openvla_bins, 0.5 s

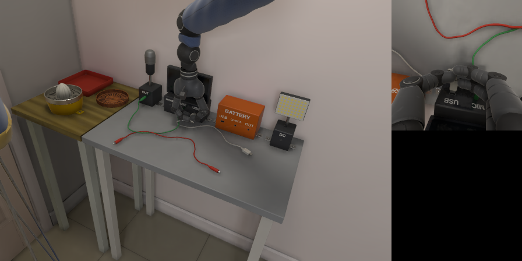R -24 -43 1076, 0 81 58, -94 -19 27, 0, tips 0 -13 159, 15 2 159, -15 13 161. Base. Camera 1415, 8 -82 -57

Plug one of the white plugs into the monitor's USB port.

131 124 133 128 128 128 0 128 128 128 128 128 128 128 128 128 128 128 128
